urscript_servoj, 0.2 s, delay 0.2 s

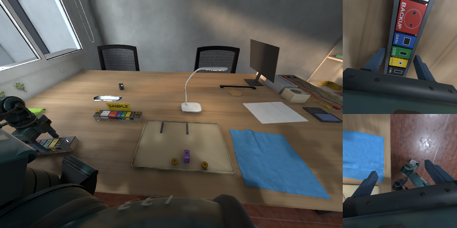R joints 133 85 -111 116 -77 107 -94, 340 -402 976, 0 1 -100, -81 -59 -1, 110. L joints 105 121 -106 92 -98 86 -86, 169 665 795, 1 2 -100, 85 52 2, 68. Torso joints 290. Base. Head 24 40. Camera 107 35 1228, 70 31 -64, 41 -91 0
servoj([2.3157, 1.4913, -1.9439, 2.0230, -1.3503, 1.8704, -1.6476]) # right
rq_move(0) # right
servoj([1.8293, 2.1168, -1.8536, 1.6069, -1.7178, 1.5002, -1.5064]) # left
rq_move(98) # left
set_torso([0.290])
set_base([0.000, 0.000, 0.0000])
set_head([0.4178, 0.6995])

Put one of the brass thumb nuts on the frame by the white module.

servoj([2.3161, 1.4918, -1.9438, 2.0224, -1.3503, 1.8706, -1.6485]) # right
servoj([1.8191, 2.1254, -1.8118, 1.6225, -1.7135, 1.5236, -1.5051]) # left
rq_move(166) # left
set_base([0.000, 0.000, 0.0001])
set_head([0.4149, 0.6996])
